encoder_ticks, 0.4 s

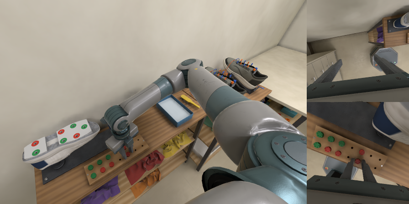R joints 78 32 -102 126 71 -82 79, 438 -108 27, 0 -1 -100, 29 -96 0, 31. L joints 136 85 -118 115 100 -104 30, 427 533 296, 0 0 -100, 0 -100 0, 128. Torso joints 726. Base. Head -33 44. Camera 123 -43 648, 60 -40 -69, -55 -83 0
2935,2415,889,3479,2854,1119,2950,31,3590,3020,704,3351,3190,862,2384,128,726,0,0,2048,1667,2545

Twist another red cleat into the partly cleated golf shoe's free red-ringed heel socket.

2931,2415,887,3477,2847,1121,2951,31,3590,3020,704,3351,3190,862,2385,128,726,0,0,2048,1667,2545
